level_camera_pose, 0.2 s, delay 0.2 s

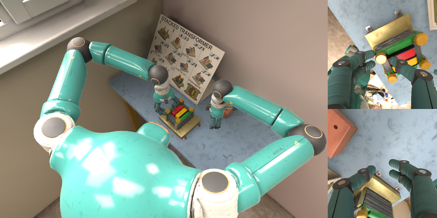R 178 840 464, 0 100 -1, -3 -1 -100, 25, tips 0 -22 145, 12 21 147, -12 20 146. L -26 801 511, 11 99 -1, 96 -10 25, 27, tips 0 23 145, 12 -22 147, -12 -21 147. Base. Camera 916, -5 84 54, 100 6 0
R545710366500600499497499400025t500500500i500500500m500500500 L493700378511599499596490525027t500500500i500500500m500500500 B500500500

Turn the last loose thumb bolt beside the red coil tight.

Rm500501500 L493700378511599499535498594027
